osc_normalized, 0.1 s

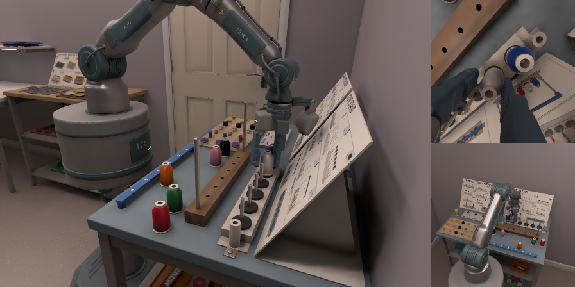R 671 -121 66, 0 0 -100, 91 42 0, 45. Base. Camera 716 -834 395, -27 89 -37, 95 30 1

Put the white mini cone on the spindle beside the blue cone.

[-0.001, -0.001, 0.005, 0.000, 0.000, 0.000, -0.16, 0.000, 0.000, 0.000]
